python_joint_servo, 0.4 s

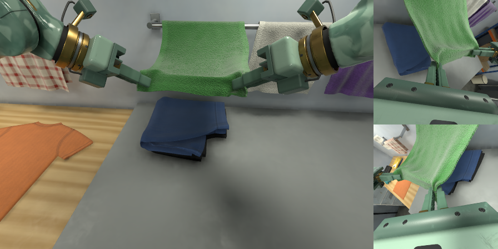R joints 168 30 -147 114 -15 16 -14, 559 -75 1098, 48 64 -60, 56 -75 -36, 8. L joints 114 57 -77 114 115 -64 51, 559 133 1095, 48 -64 -60, -56 -75 36, 3. Torso joints 211. Base. Head 5 38. Camera 210 8 1256, 79 7 -62, 9 -100 0
right.servo_j([2.930, 0.518, -2.567, 1.982, -0.258, 0.277, -0.249])
right.gripper.move(0.008)
left.servo_j([1.988, 0.993, -1.335, 1.984, 2.016, -1.120, 0.892])
left.gripper.move(0.003)
torso.move(0.211)
base.move(0.000, 0.000, 0.000)
head.move(0.088, 0.662)

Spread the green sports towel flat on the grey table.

right.servo_j([2.973, 0.661, -2.401, 2.058, -0.780, 0.477, 0.240])
right.gripper.move(0.005)
left.servo_j([2.103, 1.028, -1.320, 2.055, 2.172, -1.234, 1.017])
left.gripper.move(0.000)
head.move(0.089, 0.663)
